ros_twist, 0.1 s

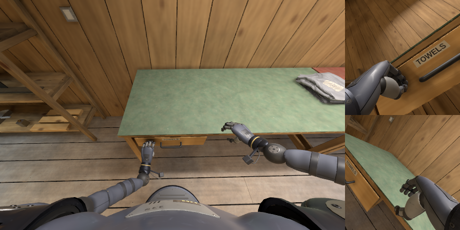R 428 -296 892, 38 18 -91, 81 40 42, 41, tips 15 19 124, 21 74 125, 4 75 125, -13 75 122, -28 77 109. L 459 131 711, 89 -9 -45, -45 4 -89, 0, tips 14 -38 123, 21 -47 124, 4 -46 123, -12 -48 120, -28 -53 110. Base. Head 0 52. Camera 122 -1 1452, 62 0 -79, 0 -100 0

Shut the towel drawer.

right_twist: {linear: {x: 0.000, y: 0.000, z: 0.000}, angular: {x: 0.00, y: 0.00, z: 0.00}}
right_gripper: {position: 0.041}
right_thumb: {thumb_x: 0.000, thumb_y: 0.000, thumb_z: 0.000}
right_index: {index_x: 0.000, index_y: 0.000, index_z: 0.000}
right_middle: {middle_x: 0.000, middle_y: 0.000, middle_z: 0.000}
right_ring: {ring_x: 0.000, ring_y: 0.000, ring_z: 0.000}
right_little: {little_x: 0.000, little_y: 0.000, little_z: 0.000}
left_twist: {linear: {x: 0.000, y: 0.000, z: 0.000}, angular: {x: 0.00, y: 0.00, z: 0.00}}
left_gripper: {position: 0.000}
left_thumb: {thumb_x: 0.000, thumb_y: 0.000, thumb_z: 0.000}
left_index: {index_x: 0.000, index_y: 0.000, index_z: 0.000}
left_middle: {middle_x: 0.000, middle_y: 0.000, middle_z: 0.000}
left_ring: {ring_x: 0.000, ring_y: 0.000, ring_z: 0.000}
left_little: {little_x: 0.000, little_y: 0.000, little_z: 0.000}
cmd_vel: {linear: {x: 0.000, y: 0.000}, angular: {z: 0.00}}
head: {pan: 0.00, tilt: 0.00}
